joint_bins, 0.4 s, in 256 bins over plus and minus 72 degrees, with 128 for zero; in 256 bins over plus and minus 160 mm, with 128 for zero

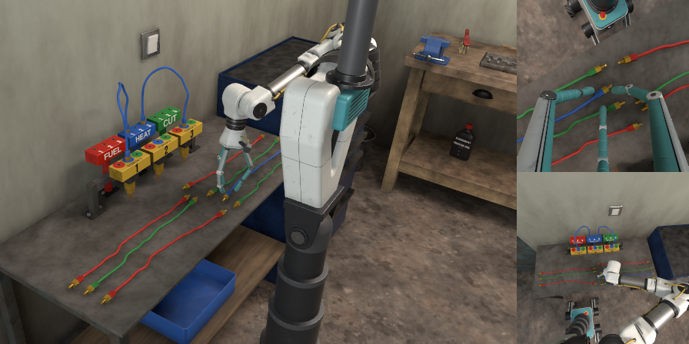R joints 76 71 -113 132 63 -61 36, 375 -265 41, 0 12 -99, 86 51 6, 40, tips 0 -26 200, 23 13 199, -23 13 200. Torso joints 446. Base. Camera -289 876 929, 38 -76 -53, -87 -49 8

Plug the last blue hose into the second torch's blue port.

126 127 127 126 126 130 127 59 128 128 128 128 128 128 128 128 128 128 128 128 128
